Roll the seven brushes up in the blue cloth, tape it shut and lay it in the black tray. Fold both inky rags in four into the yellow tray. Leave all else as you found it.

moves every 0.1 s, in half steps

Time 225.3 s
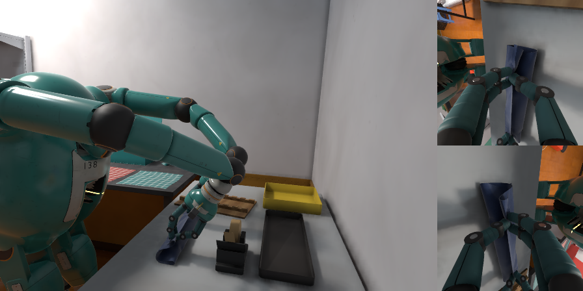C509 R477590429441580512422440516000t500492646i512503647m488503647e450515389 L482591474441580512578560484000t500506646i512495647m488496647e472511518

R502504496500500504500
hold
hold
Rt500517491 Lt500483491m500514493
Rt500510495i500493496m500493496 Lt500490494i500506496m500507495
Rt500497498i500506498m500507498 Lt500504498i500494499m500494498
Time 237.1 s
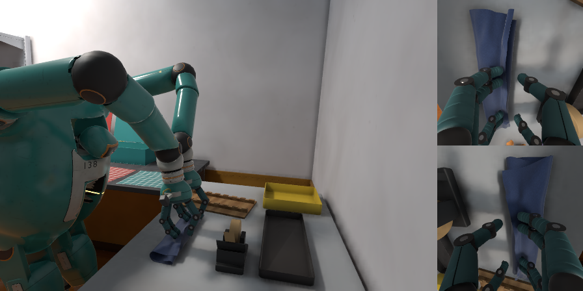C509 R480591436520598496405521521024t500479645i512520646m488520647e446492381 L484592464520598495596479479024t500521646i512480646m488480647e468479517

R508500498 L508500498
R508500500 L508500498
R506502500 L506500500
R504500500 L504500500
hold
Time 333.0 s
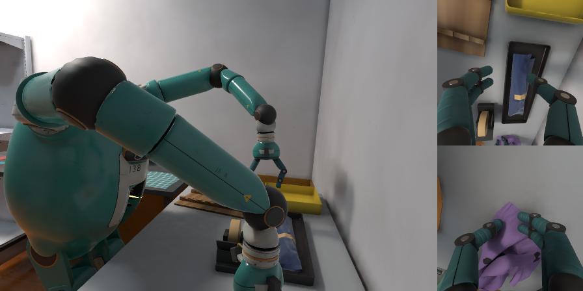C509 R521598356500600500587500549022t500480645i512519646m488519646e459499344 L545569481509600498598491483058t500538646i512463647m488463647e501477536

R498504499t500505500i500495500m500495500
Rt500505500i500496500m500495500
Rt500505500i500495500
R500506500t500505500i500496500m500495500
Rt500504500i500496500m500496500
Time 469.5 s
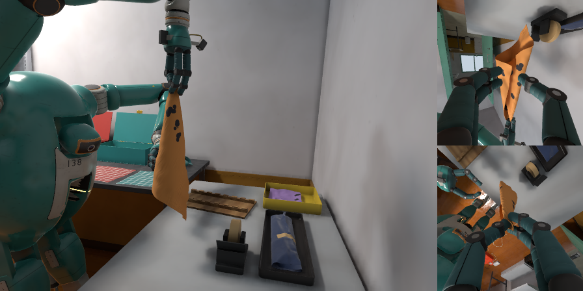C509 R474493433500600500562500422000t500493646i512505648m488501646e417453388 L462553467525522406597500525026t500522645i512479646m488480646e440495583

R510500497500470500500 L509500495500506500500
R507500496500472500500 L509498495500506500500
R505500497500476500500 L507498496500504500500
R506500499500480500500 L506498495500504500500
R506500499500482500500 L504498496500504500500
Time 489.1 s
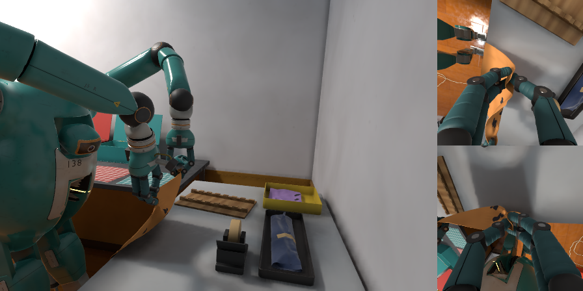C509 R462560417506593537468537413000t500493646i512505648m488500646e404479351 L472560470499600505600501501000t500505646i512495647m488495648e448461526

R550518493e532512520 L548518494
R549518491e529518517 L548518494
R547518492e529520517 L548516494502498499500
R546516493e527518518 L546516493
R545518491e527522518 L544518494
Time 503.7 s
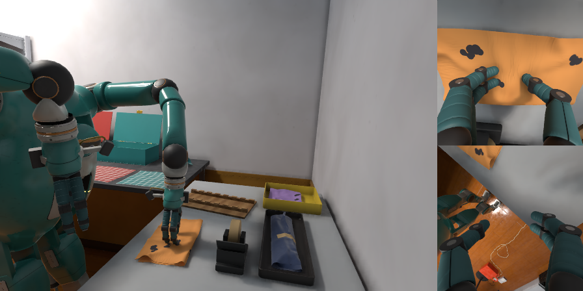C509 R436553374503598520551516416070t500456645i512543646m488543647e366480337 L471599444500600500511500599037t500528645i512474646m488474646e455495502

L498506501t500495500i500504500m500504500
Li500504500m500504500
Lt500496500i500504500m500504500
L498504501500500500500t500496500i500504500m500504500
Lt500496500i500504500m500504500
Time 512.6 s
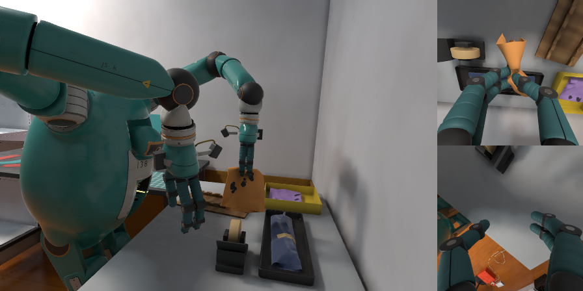C509 R486553380503598520551516416070t500456645i512543646m488543647e414480342 L525553460499600500517500599000t500510645i512495646m488495647e499467525

hold
hold
hold
hold
hold
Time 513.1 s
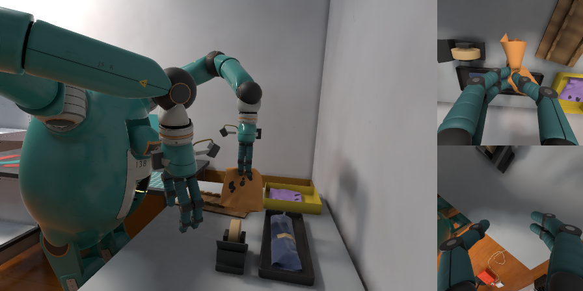C509 R485553380503598520551516416070t500456645i512543646m488543647e414480342 L523553460500600500517500599000t500510645i512495646m488495647e498467525

hold
hold
hold
hold
hold
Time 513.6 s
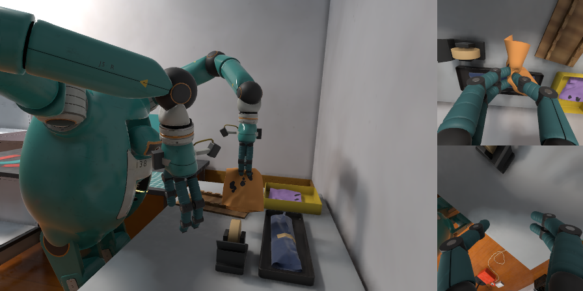C509 R485553380503598520551516416070t500456645i512543646m488543647e414480342 L523553460500600500517500599000t500510645i512495646m488495647e499467525

hold
E510499
E534497
E568495
E600493
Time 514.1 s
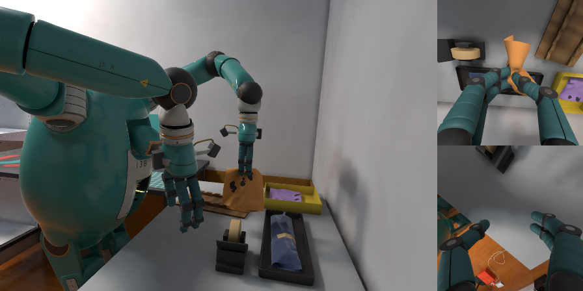C509 R485553380503598520551516416070t500456645i512543646m488543647e414480342 L523553460500600500517500599000t500510645i512495646m488495647e499467525

E621491
E626490
E613491
E584494
hold
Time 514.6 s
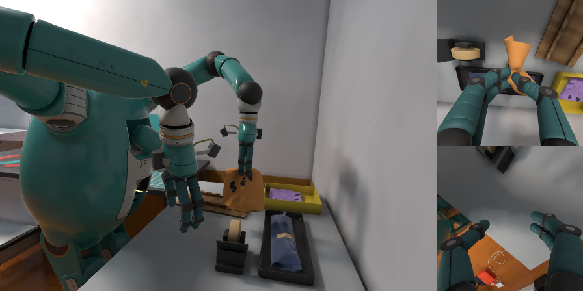C509 R485553380503598520551516416070t500456645i512543646m488543647e414480342 L523553460500600500517500599000t500510645i512495646m488495647e499467525

hold
hold
hold
hold
hold
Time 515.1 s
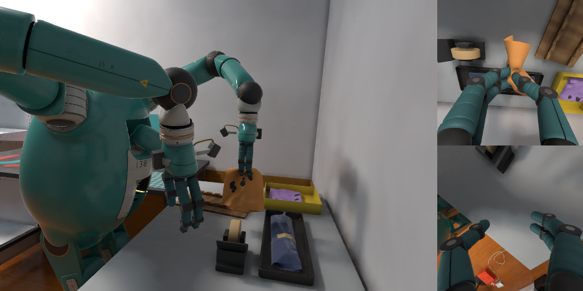C509 R485553380503598520551516416070t500456645i512543646m488543647e414480342 L523553460500600500517500599000t500510645i512495646m488495647e499467525

hold
hold
hold
hold
L508500503
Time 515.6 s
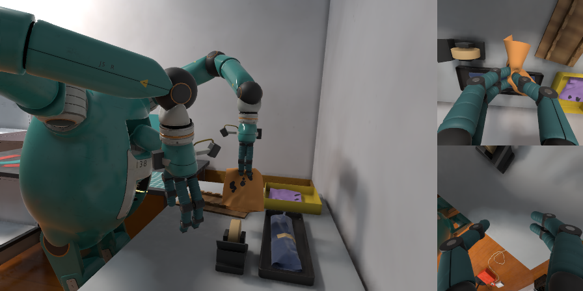C509 R485553380503598520551516416070t500456645i512543646m488543647e414480342 L523553460500600500517500599000t500510645i512495646m488495647e499467525

L514500507
L527500514501502498500
L538500517
L552502522499502496500
L560502527499502496500
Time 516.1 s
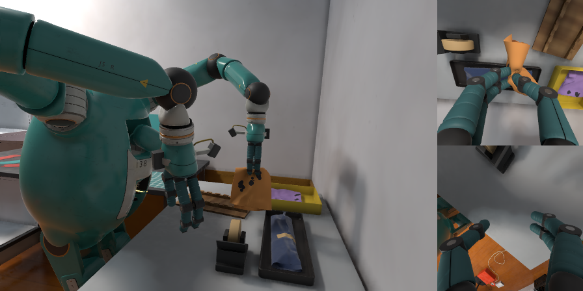C509 R485553380503598520551516416070t500456645i512543646m488543647e414480342 L532553463502600500518500598000t500510645i512495646m488495647e500469527

L566502531499504496500
L570502530499504496500
L567504532499504496500
L563504532499502496500
L560506535500502494500
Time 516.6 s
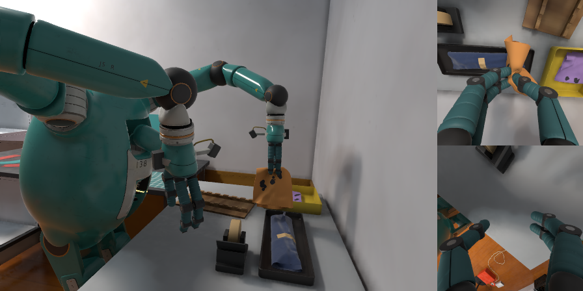C509 R485553380503598520551516416070t500456645i512543646m488543647e414480342 L550554471505600499521500598000t500510645i512495646m488495647e503475530

L553510537
L543514540499502496500
L538518543
L534520543499500496500
L531522545
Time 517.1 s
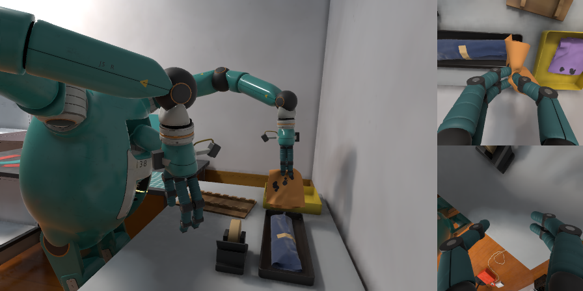C509 R485553380503598520551516416070t500456645i512543646m488543647e414480342 L562558482509600498522500597000t500510645i512495646m488495647e505480534

L527522545
L523522544501500498500
L520524541
L516524539
L512526538
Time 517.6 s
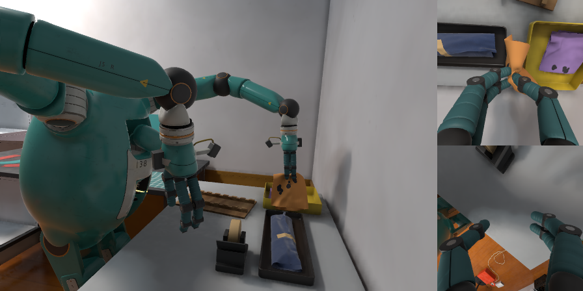C509 R485553380503598520551516416070t500456645i512543646m488543647e414480342 L568564493510599498522499597000t500510645i512495646m488495647e506485540

L510524537
L509526537
L509526537
L507524534499500502500
L506522532
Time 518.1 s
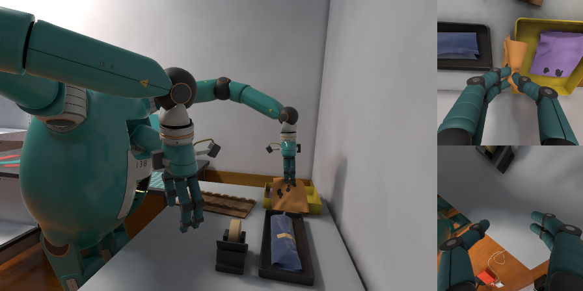C509 R485553380503598520551516416070t500456645i512543646m488543647e414480342 L571571503509600498522500597000t500510645i512495646m488495647e506489545

L505520527
L504516525502500501500
L502512518
L503506510
hold
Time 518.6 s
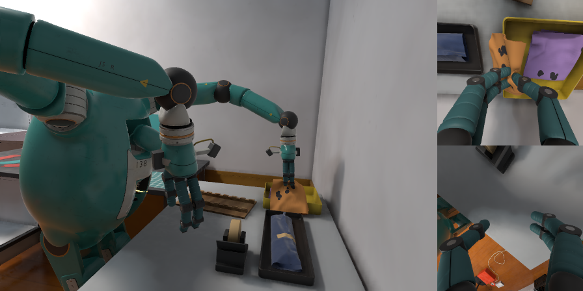C509 R485553380503598520551516416070t500456645i512543646m488543647e414480342 L572575509509600499522499597000t500510645i512495646m488495647e507492548

L500502500
hold
hold
L501502504
L501504509
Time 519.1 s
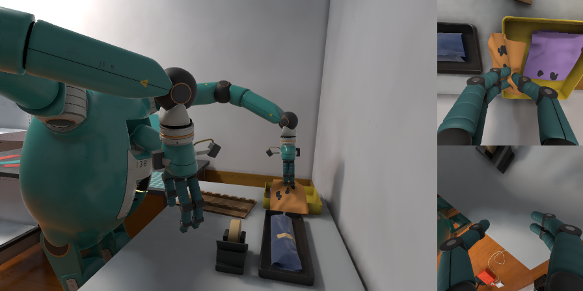C509 R485553380503598520551516416070t500456645i512543646m488543647e414480342 L572575509509600499523499597000t500510645i512495646m488495647e507492548

L503508516
L506510521499500502500
L507514528
L508516532
L507516534502500501500
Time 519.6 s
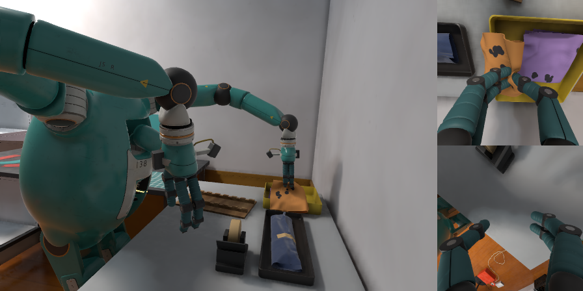C509 R485553380503598520551516416070t500456645i512543646m488543647e414480342 L573578515508600498523500597000t500510645i512495646m488495647e506495550

L507514534
L508512532
L507512534499500502500
L507510536
L507510536
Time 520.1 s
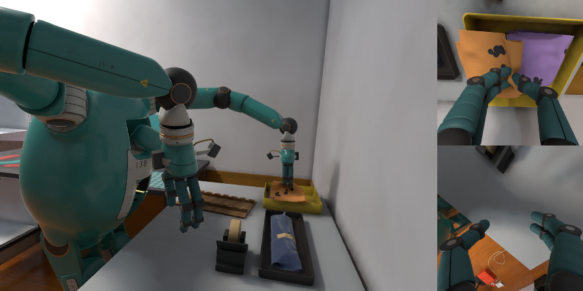C509 R485553380503598520551516416070t500456645i512543646m488543647e414480342 L575582525507600499523500597000t500510645i512495646m488495647e506498553

L509510537
L507510534
L508508532
L506510532
L506510532
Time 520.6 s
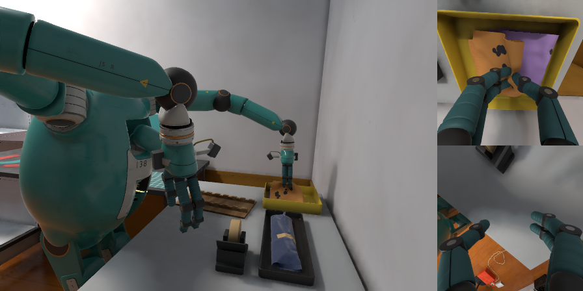C509 R485553380503598520551516416070t500456645i512543646m488543647e414480342 L577584534507600499523500597000t500510645i512495646m488495647e506501556

L507510530
L505512529
L504512525
L507510523
L504510518
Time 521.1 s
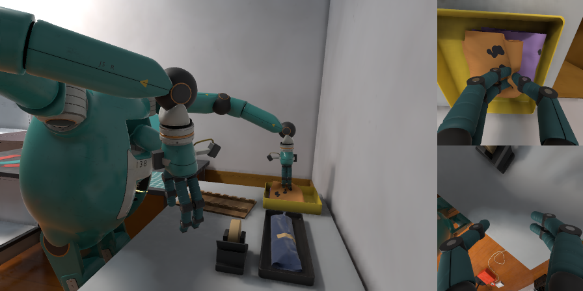C509 R485553380503598520551516416070t500456645i512543646m488543647e414480342 L579587541507600499523500597000t500510645i512495646m488495647e506505557

L502508513
L501504509
hold
hold
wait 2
L502502501
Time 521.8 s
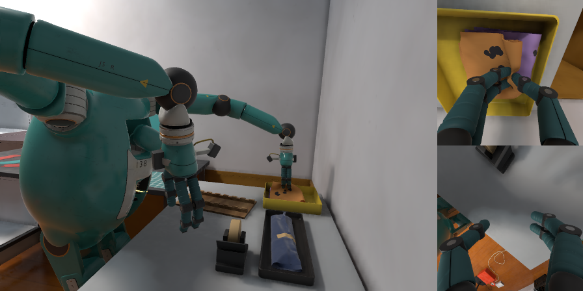C509 R485553380503598520551516416070t500456645i512543646m488543647e414480342 L579588543507600499523500597000t500510645i512495646m488495647e505506558

hold
L499506502
L499510502
L499512502
L501510503
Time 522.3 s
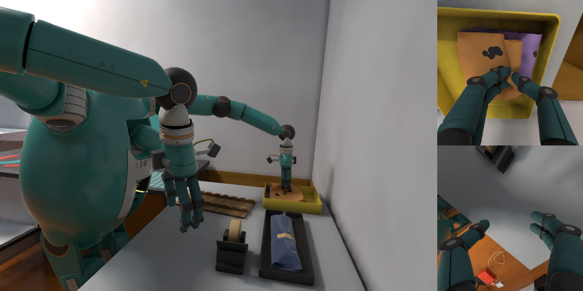C509 R485553380503598520551516416070t500456645i512543646m488543647e414480342 L579590544507600499523500597000t500510645i512495646m488495647e506508557

L501506503
L500504500
L500502500
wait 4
Lt500486493i500510495m500510495
Lt500496497i500500498m500499498
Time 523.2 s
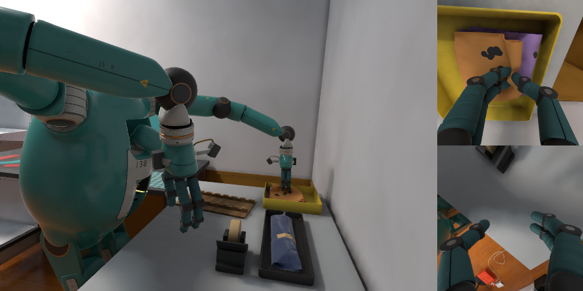C509 R485553380503598520551516416070t500456645i512543646m488543647e414480342 L580591544507600499523500597000t500510645i512495646m488495647e506508557

Lt500508500i500488500m500488500
Lt500512500i500485500m500484500
Lt500513501i500485501m500484501
Lt500507501i500492501m500492501
Lm500497500
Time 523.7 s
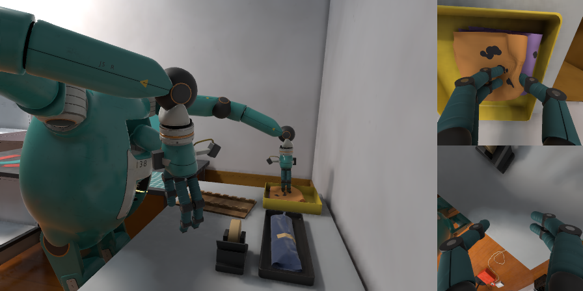C509 R485553380503598520551516416070t500456645i512543646m488543647e414480342 L580591544507600499523500597026t500522645i512479647m488479647e506508557

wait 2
L500498500
hold
L500498500
L500498500
L500494500
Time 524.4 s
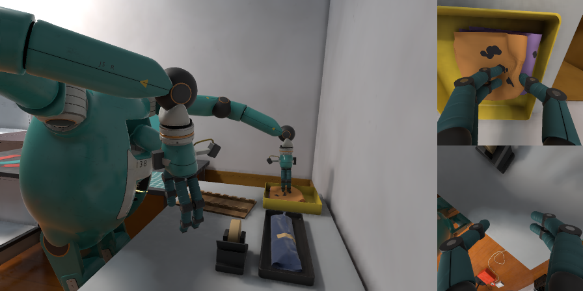C509 R485553380503598520551516416070t500456645i512543646m488543647e414480342 L580591544507600499523500597027t500523646i512479647m488479647e506508557

L500492500
L500488500
L500484500
L500478500
L498476499
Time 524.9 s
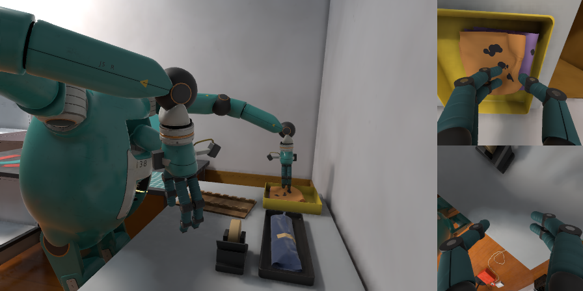C509 R485553380503598520551516416070t500456645i512543646m488543647e414480342 L580586544507600499523500597027t500523646i512479647m488479647e505505558

L497474497
L492470493
L483464488501500498500
L478458484e483446526
L471454480499500497500e483444524
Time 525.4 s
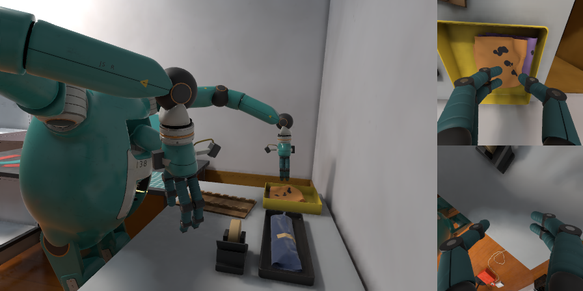C509 R485553380503598520551516416070t500456645i512543646m488543647e414480342 L576578542508600499523499597027t500523646i512479647m488479647e503496563

L471456480499500497500
L473456480499500497500
L476466483
L483476488
L492486493500500500500
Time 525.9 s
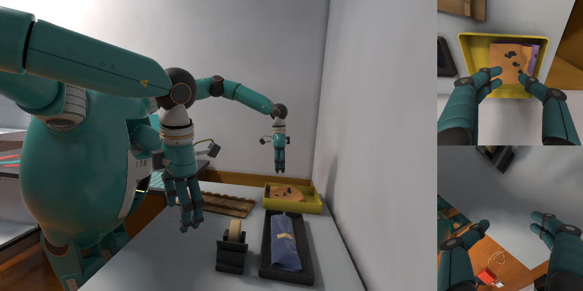C509 R485553380503598520551516416070t500456645i512543646m488543647e414480342 L569568537510599498523499597027t500523646i512479647m488479647e499486568

hold
hold
hold
L503504499499500497500t500508500i500492500m500492500
L507506498t500516500i500484500m500484500
L516510497499500497500t500520500i500480500m500480500
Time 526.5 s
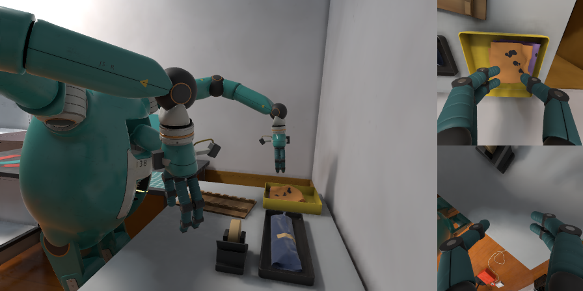C509 R485553380503598520551516416070t500456645i512543646m488543647e414480342 L570568537511599498522499597040t500529646i512472647m488472647e499485568

L523514495498500495500
L527516496496500492500m500491500
L527516495496500492500
L527518495496500492500
L529518495498500493500
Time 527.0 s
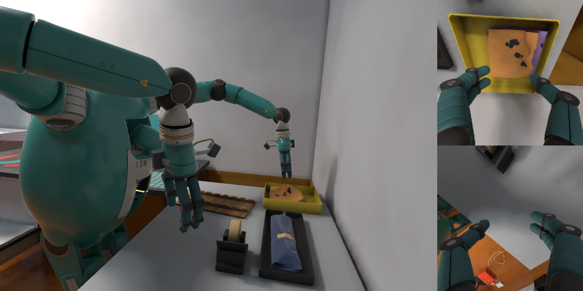C509 R485553380503598520551516416070t500456645i512543646m488543647e414480342 L577572535517598495522501597069t500544646i512458647m488457647e501490565

L529520495498500493500
L527518495496500492500
L522520497496500494500
L518520498498500495500
L513522498498500495500
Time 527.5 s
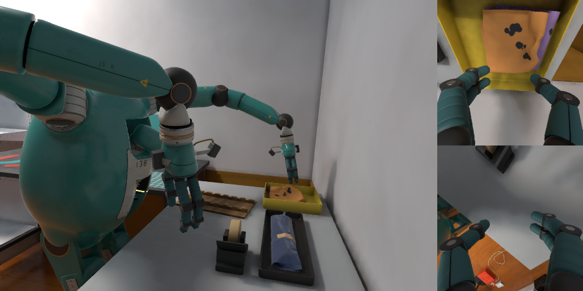C509 R485553380503598520551516416070t500456645i512543646m488543647e414480342 L584578534522597492522503597069t500544646i512458647m488457647e504496562

L512522496
L511524498497500497500
L511524499497498497500
L511522499497498497500
L510520497497500497500
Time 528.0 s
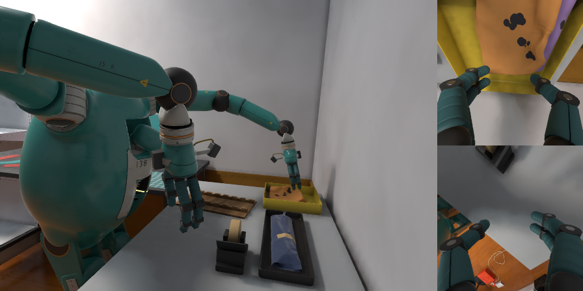C509 R485553380503598520551516416070t500456645i512543646m488543647e414480342 L587584533525596490522505597069t500544646i512458647m488457647e505502560

L507514498
L506508500
L503504499
hold
hold
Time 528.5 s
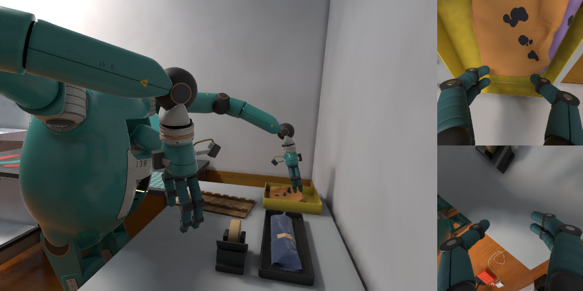C509 R485553380503598520551516416070t500456645i512543646m488543647e414480342 L588586533526596489522505597069t500544646i512458647m488457647e505504559

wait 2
L500502500
L500506500
L500508500
L500510500
L500510500
